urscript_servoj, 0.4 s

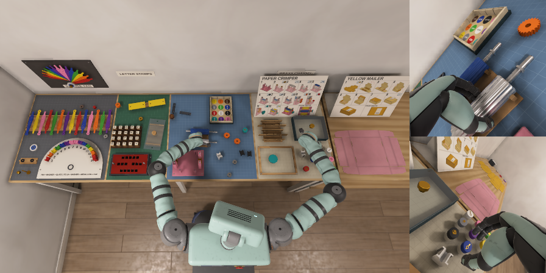R joints 84 81 -84 80 100 -107 144, 537 -536 147, 0 0 -100, 1 -100 0, 37, tips 12 15 105, 20 65 106, 6 64 106. L joints 86 42 -89 73 85 -63 75, 623 131 25, -19 1 -98, -98 4 19, 34, tips 13 -16 105, 20 -62 106, 6 -63 105. Torso joints 220. Base. Camera 111 99 1420, 37 0 -93, 0 -100 0
servoj([1.4688, 1.4218, -1.4715, 1.4023, 1.7482, -1.8666, 2.5086]) # right
rq_move(137) # right
set_thumb([0.012, 0.015, 0.105]) # right
set_index([0.020, 0.065, 0.106]) # right
set_middle([0.006, 0.064, 0.106]) # right
servoj([1.5042, 0.7246, -1.5454, 1.2809, 1.4874, -1.1063, 1.3118]) # left
rq_move(146) # left
set_thumb([0.013, -0.016, 0.105]) # left
set_index([0.020, -0.062, 0.106]) # left
set_middle([0.006, -0.063, 0.105]) # left
set_torso([0.220])
set_base([0.000, 0.000, 0.0000])

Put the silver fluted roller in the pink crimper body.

servoj([1.4687, 1.4241, -1.4716, 1.4052, 1.7481, -1.8664, 2.5095]) # right
servoj([1.5235, 0.7435, -1.5389, 1.3074, 1.5077, -1.1309, 1.3204]) # left
rq_move(207) # left
set_thumb([0.016, -0.049, 0.092]) # left
set_index([0.018, -0.044, 0.101]) # left
set_middle([0.004, -0.045, 0.099]) # left
set_base([0.000, 0.000, -0.0004])
